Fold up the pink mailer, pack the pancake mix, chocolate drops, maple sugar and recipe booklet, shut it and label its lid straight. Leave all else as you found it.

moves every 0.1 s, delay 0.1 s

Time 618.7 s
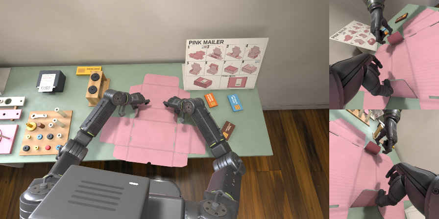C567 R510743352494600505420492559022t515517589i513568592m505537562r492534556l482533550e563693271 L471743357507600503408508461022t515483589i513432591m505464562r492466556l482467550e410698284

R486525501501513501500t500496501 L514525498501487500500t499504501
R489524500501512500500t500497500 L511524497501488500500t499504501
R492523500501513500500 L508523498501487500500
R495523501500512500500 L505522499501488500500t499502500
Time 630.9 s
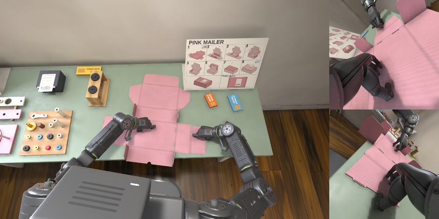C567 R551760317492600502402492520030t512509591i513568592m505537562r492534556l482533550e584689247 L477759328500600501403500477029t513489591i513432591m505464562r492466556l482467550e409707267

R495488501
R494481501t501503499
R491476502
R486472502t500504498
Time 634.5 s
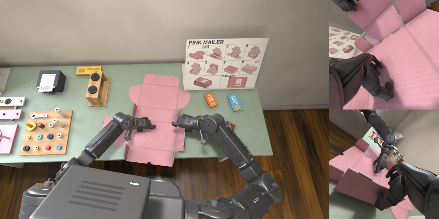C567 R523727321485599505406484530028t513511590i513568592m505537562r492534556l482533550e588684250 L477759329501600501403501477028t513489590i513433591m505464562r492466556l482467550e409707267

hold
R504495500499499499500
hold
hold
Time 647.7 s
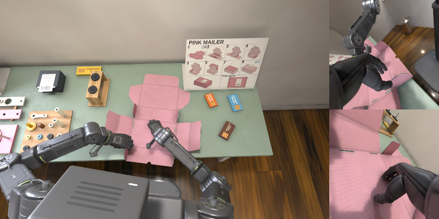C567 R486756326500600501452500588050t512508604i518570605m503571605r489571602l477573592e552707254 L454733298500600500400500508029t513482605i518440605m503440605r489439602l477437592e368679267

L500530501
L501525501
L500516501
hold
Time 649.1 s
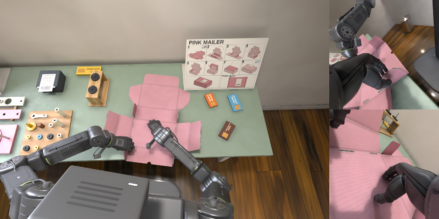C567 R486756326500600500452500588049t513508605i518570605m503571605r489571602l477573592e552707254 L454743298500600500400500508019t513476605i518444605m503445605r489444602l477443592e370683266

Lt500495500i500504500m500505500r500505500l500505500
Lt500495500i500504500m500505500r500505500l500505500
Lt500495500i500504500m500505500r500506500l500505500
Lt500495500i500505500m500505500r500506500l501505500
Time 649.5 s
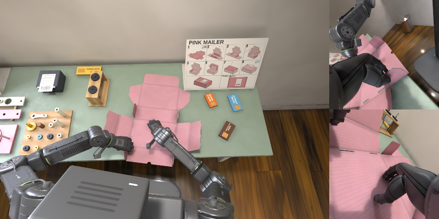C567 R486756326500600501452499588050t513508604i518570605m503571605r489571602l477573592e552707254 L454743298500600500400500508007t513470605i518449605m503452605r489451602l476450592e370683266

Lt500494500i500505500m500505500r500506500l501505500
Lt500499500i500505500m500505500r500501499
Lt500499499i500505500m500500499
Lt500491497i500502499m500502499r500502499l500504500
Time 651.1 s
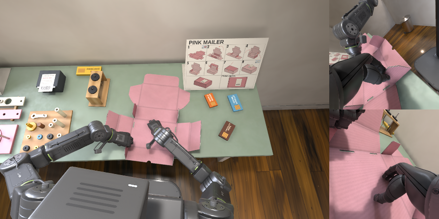C567 R486756325500600501452499588049t513509605i518570605m503571606r489571602l477573592e552707254 L455742305500600499400500508000t514465605i516456604m503455606r489454602l477459592e373684270

L504508531
Rt507500500 L504512530
L503515528
L503518524
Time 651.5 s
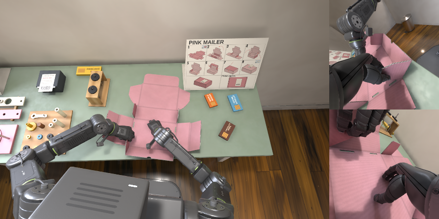C567 R486756325500600501452499588049t513509604i518570605m503571606r489571602l477573592e552707254 L455743312500600499400500508000t514466605i517456605m503455606r489454602l477459592e376685273

Rm499505501 L502519521t499479491m501509495
L502518516
L502516513
hold
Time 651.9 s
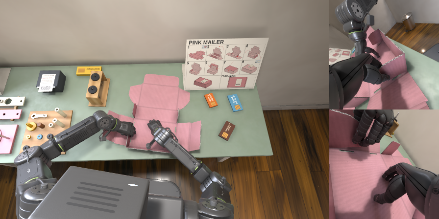C567 R486756326500600501452499588050t513508604i518570605m503571605r489571602l477573592e552707254 L456748318500600499400500508000t514465605i517455605m503454606r490458601l477459592e380687276

hold
hold
L500503503t499480491m501510494r500499501
hold
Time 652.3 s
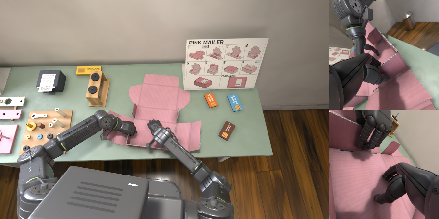C567 R486756326500600501452500588050t513508604i518570605m503571605r489571602l477573592e552707254 L456750319500600499400500508000t513465605i517455605m503454606r490458601l477459592e382688276

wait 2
Rt507500501i500501501 Lt499488496i500506498m500507497r500501500
Lt500498500i500501500m500501500r500501500
Lt500501500i500499500m500499500r500499500l500499500
Ri500501500 Lt500501500i500498500m500498500r500497500l500498500
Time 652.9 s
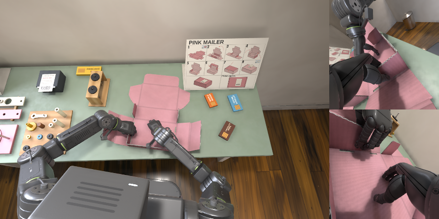C567 R486756326500600501452499588050t513508605i518570606m503571605r489571602l477573592e552707254 L456751320500600500400500508000t513466605i517455605m504454607r490458602l477459592e382688276

Lt500501499m500498499r500496500l500497500
Rt503502500i500501500m500501501 Lt500502500i500497500m500497500r500496500l500497500
R502513498t501509500i500497500m500498500 Lt500508500i500492500m500493500r500492500l500490500
Rt501514498i500494499m500496499 Lt500513500i500487500m500489500r500489500l500486500
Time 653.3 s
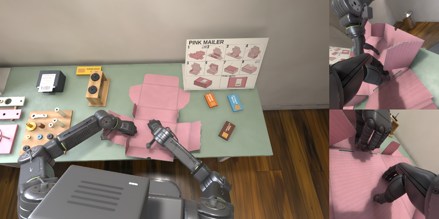C567 R486756326500600500452500588050t513508605i518570606m503571605r489571602l477573592e552707254 L456751320500600500400500508004t513468605i517452605m504451606r490454601l477456592e382688276

Rt501513499i500495500 Lt500513499i501488500m500490499l500483500
Rt501510500i500496500m500497500 Li501493500r500490501l500489500
Rt501507500i500497500m500500501 Ll500494500
Rt501505500m500502501
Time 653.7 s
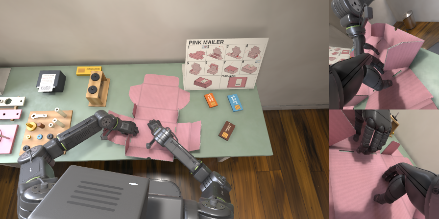C567 R486756326500600500452500588048t512508604i518570605m503568605r489571602l477573592e552707254 L456751320500600500400500508028t513481604i517440605m504440605r490443602l477439592e382688276

Rt500504500i500498500 Ll500499500
Rt500503500
Ri500499500 L501500501
Rt500502500 L501498502
L502494511499500500500
L503487529496500500500
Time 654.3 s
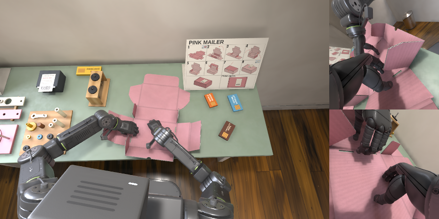C567 R486756326500600500453500588048t512508604i518570605m503567605r489571602l477573592e552707254 L456751320500600500400500508030t513482604i518439605m504440605r490439602l477438592e382688276

Ri500500501m500503501 L505481547494500500500
L507476560492500501500
L509473566491500501500
Rt501502501 L509471571490500501500e549472558
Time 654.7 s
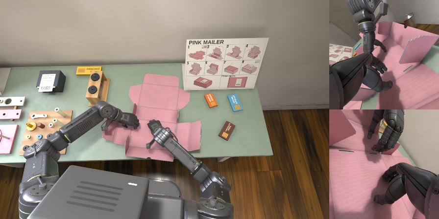C567 R486756326500600501453499588048t512508604i518570605m503567605r489571602l477573592e552707254 L457746331500600495400500508030t513482604i518439605m504440605r490439602l477438592e388687284

L509475568490500501500e553464557
L506488553e547470545
L504503534496500501500
Ri500501500 L502513517
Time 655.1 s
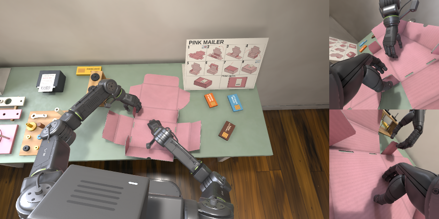C567 R486756326499600501452499588049t512507604i518569606m503568605r489571602l477573592e552706254 L460739351499599484400500508030t513482604i518439605m504440605r490439602l477438592e404679301

Rt500502500 L500516506500500501500
L499512502
hold
hold
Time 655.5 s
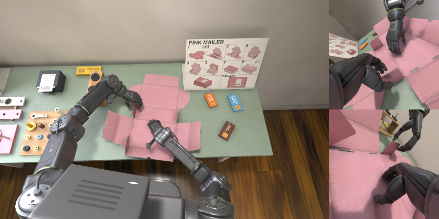C567 R486756326499600501452499588049t512507604i518570605m503568605r489571602l477573592e552706254 L460742355498598482400500508030t513482604i518439605m504440605r490439602l477438592e411678304

hold
hold
Lt500496500i500505500m499504500r500505500l500504500
Lm499505500l500505500
Lt499496500i500505500m500505500r500506500l500505500
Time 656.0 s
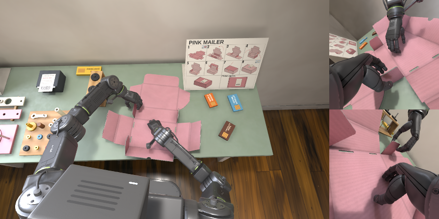C567 R486756326499600501452499588049t512507604i518570605m503568605r489571602l477573592e552707254 L460743355498598483400499508029t513482604i518440605m504440605r490440602l477438592e411678304

Lt499497500i500505500m500505500r500506500l500505500
Lt500497500i500505500m500505500r500506500l500505500
Lt500497500i500505500m500505500r500506500l500505500
Lt500497500i500505500m500505500r500506500l500506500
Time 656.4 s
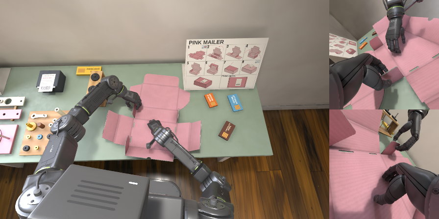C567 R486756326499600501452499588049t512507604i518570605m503568605r489571602l477573592e552707254 L460743355498598483400499508016t513477604i518448605m503448605r490448602l476446592e411678303

Lt500496500i500505500m500505500r500506500l500506500
Lt500496500i500506500m500505500r500506500l501506500
Lt500496500i500506500m500505500r500505500l501506500
Lt500496501i500506500m500505500
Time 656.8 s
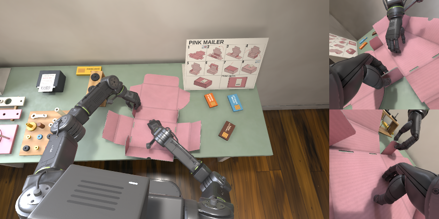C567 R486756326499600501452499588049t512507604i518570605m503568605r489571602l477573592e552707254 L460743355498598483400499508008t513473604i518453606m503453605r490455603l476452592e411678303

Lt500496500
Lt500498499m500501499r500502499l500503500
Lt501490496i499505498m500502498r500503499l500504500
Lt502482493i499508497m501504498r500503498
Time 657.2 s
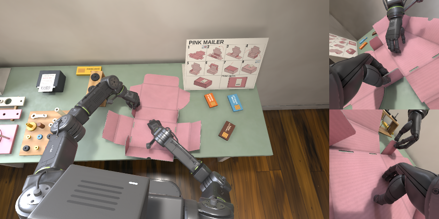C567 R486756326499600501452499588049t512507604i518570605m503568605r489571602l477573592e552707254 L460743355498598483400499508001t513471605i518458605m503457606r490457603l477457592e411678304

Lt502479492i499509496m501505498r501503498
L500499499502500500500t502479492i499509496m501505498r501503498
L500498497506500499500i499510495m500506497
L499496493512500499500i499511495
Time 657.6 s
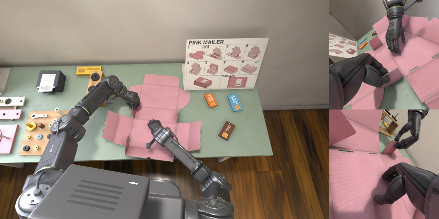C567 R486756326499600501452499588049t512507604i518569605m503568605r489571602l477573592e552707254 L460743355498599483400499508000t513469604i517459605m504458605r490457602l477460592e411678303

L499495489518500498500
L498493484523500497500
L498493478528500496500
L497493474530500496500
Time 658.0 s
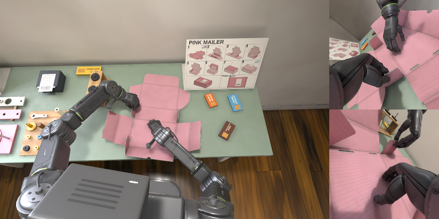C567 R486756326499600501452499588049t512507604i518569605m503568605r489571602l477573592e552707254 L460742353499600499400499508000t513469604i520460605m503458605r490457602l477460592e400680298

L497495471529500496500
L497497469524501496500e461500467
L498500469516501497500
L498503469509501498500t504479491r500502499
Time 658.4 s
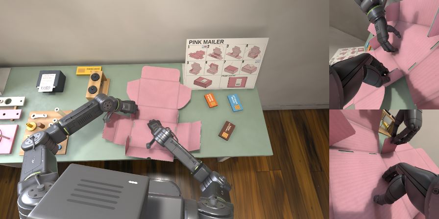C567 R486756326499600501452499588049t512507604i518569605m503568605r489571602l477573592e552706254 L459740347503595530400500508000t512470604i520460605m503458605r490458602l477460592e385682287

L498507469505500499500
L497510470504500499500
L497513472503500499500
L497516474503500499500
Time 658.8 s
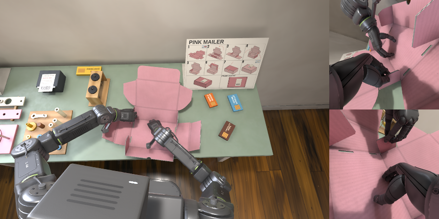C567 R486756326499600501452499588049t512507604i518569605m503568605r489571602l477573592e552706254 L458741338504592539400501509000t511470604i520460605m503458605r489458602l477460592e379682280

L497518477502500500500
L497518481t507479491i496511495l502501499
L498514488t508479491l505503498
hold
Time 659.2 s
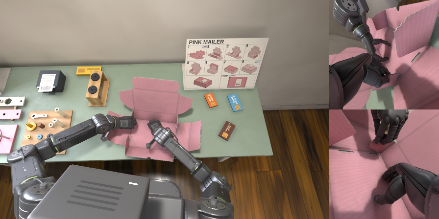C567 R486756326499600501452499588049t512507604i518570605m503568605r489571602l477573592e552706254 L458745332505590543400501509000t510470604i520461605m503459604r489458602l475458593e376683275

hold
Lt509478491i498509496r500501500l501502499
hold
hold
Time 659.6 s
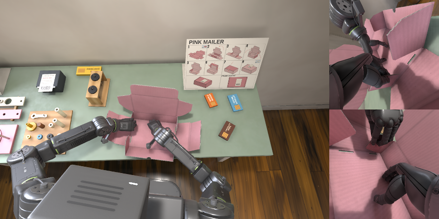C567 R486756326499600501452499588049t512507604i518570605m503568605r489571602l477573592e552706254 L457746330505590543400501509000t510470604i517461605m503459604r489458602l477458592e376684274

R502494498t501506500i500498500m500499500r500492500l500492500 Lt510478491i501508497
R502474498t501519499i500491500m500496500
R503451497499498500500t503533493i499483498m500491499
R505435495500495500500t504539485i499477495m500487497r500496500l500497500
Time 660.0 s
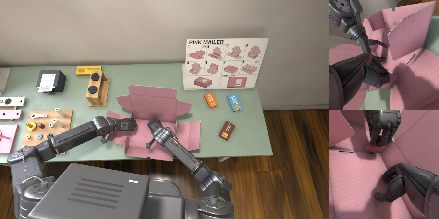C567 R487753326500600500453500588035t513518604i518565605m503566605r489564602l477565592e553706254 L457747330505590543400501509000t512470604i518461605m503459604r489458602l478459591e376684274

R512438489500488500500t504531485i499480494m500486497l500498500 Li498509496l499501500
R520449483500480500500t498481506i501507502m500500502
R528465476500472500500t497473510i501510503m500505503
R532477473500469500500
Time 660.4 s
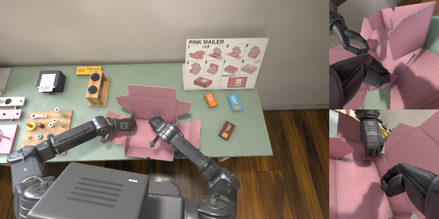C567 R491734322500600501438499579016t514529602i517557605m503558605r489561602l477563592e564701256 L457747330505590543400501509000t512471604i519461605m503459604r489458602l477459592e376683274

R525487479499476500500
R515494487
hold
hold
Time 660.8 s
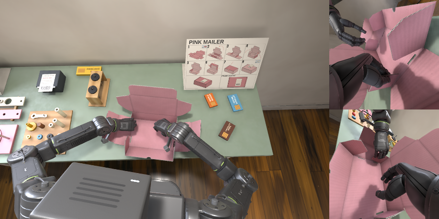C567 R498731317500600500424500565030t512518605i518560605m503561605r489561602l477563592e573696255 L458747330505590543400501509000t512471604i519461605m503459604r489458602l477459592e376683274

hold
hold
L500499499500500500500t509477490i497510495m500504498
hold
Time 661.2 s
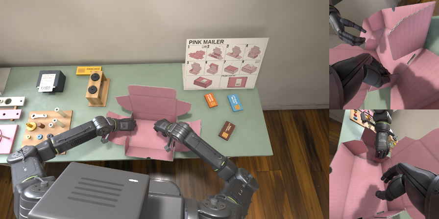C567 R498731316500600500423500564030t512518605i518560605m503561605r489561602l477563592e573695255 L457747330505590543400501509000t512471604i519461605m503459604r489458602l477459592e376683274

hold
Li499510496r501502500l499502499
hold
R505498494500495500500
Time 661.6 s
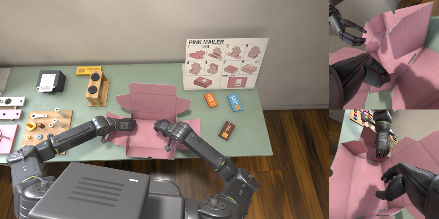C567 R498731316500600500423500564030t512518605i518560605m503561605r489561602l477563592e573695255 L457746330505590543400501509000t512469604i515459605m503459604r490458602l476459592e375683274

R518495485501483500500
R530492476501472500500
R537489470501465500500
R538494469500464500500
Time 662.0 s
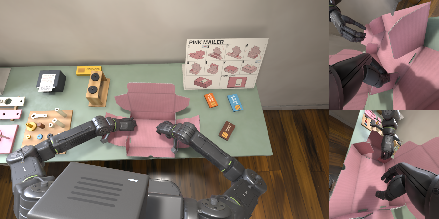C567 R503729312500600500413500550030t512518605i518560605m503561605r489561602l477563592e579691254 L457746330505590543400501509000t513469604i514459605m503459604r490459602l476460591e375683274

R533505472499468500500 L500502499t507480491
R525519479499475500500
R515531487
R507536493499492500500
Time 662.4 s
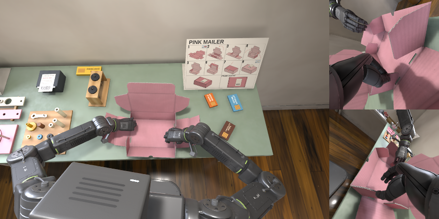C567 R513731304500600500402500519030t512518605i518560605m503561605r489561602l477563592e589682251 L457746330505590543400501509000t513469604i514459605m503459604r490459602l476460591e375683274

R502533497
R500525498500499500500
R500515499
hold
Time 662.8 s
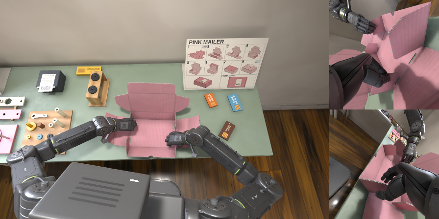C567 R514741303500600500401500514030t512518605i518560605m503561605r489561602l477563592e588684250 L457746330505590543400501509000t513469604i514459605m503459604r490459602l476460591e375683274

hold
Lt506480492i502512495
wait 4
R500500498
hold
hold
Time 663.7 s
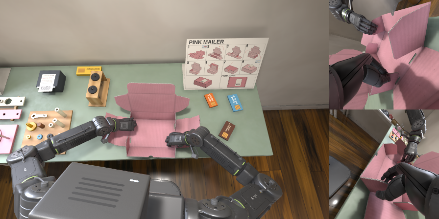C567 R514742303500600500401500515030t512518605i518560605m503561605r489561602l477563592e587685249 L457746330505590543400501509000t513469604i516459605m503459604r490459602l476460591e375683274

R500499498 Lt505480492r499500500
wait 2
Lr501503499
Rt500504500i500498500m500497500r500497500l500499500
Rt500506500i500495500m500495500r500495500l500496500
Rt500506500i500495500m500494500r500495500
